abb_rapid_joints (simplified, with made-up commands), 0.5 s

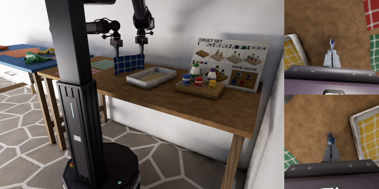R joints 29 -2 -16 59 -60 -84 -71, 529 -64 940, 0 -1 -100, -56 -83 0, 2. L joints -8 1 -24 101 -30 -94 19, 359 51 939, 0 0 -100, 56 83 0, 2. Torso joints 945. Base. Camera -770 -661 1232, 83 38 -41, 41 -91 -1
T_ROB_R: MoveAbsJ [28.8,-2.4,-16.0,58.7,-59.8,-83.8,-71.2], v10, fine, tool0;
T_ROB_R: g_MoveTo 2.0;
T_ROB_L: MoveAbsJ [-7.6,1.5,-23.6,101.2,-29.9,-93.7,19.3], v10, fine, tool0;
T_ROB_L: g_MoveTo 1.9;
Set_torso [945.1];
Set_base [0.0,0.0,0.0];

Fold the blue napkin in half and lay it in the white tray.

T_ROB_R: MoveAbsJ [29.1,-2.3,-16.4,58.2,-59.4,-83.5,-71.3], v150, fine, tool0;
T_ROB_R: g_MoveTo 3.1;
T_ROB_L: MoveAbsJ [-7.5,1.3,-23.4,101.0,-30.0,-93.8,19.1], v200, fine, tool0;
T_ROB_L: g_MoveTo 3.0;
Set_base [-28.9,-137.0,8.9];
